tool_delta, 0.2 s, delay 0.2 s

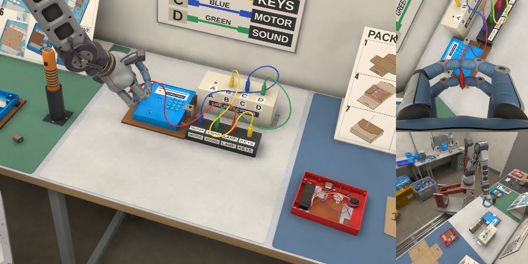R -88 804 1055, 53 71 46, 25 39 -89, 0, tips 19 -8 130, 18 6 130, -18 11 129, -18 -12 130. Base. Camera 945, 4 67 74, 100 -6 0

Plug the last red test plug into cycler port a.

R562471535502533487500t500505497i500492495m500493497r500507497 B500500500
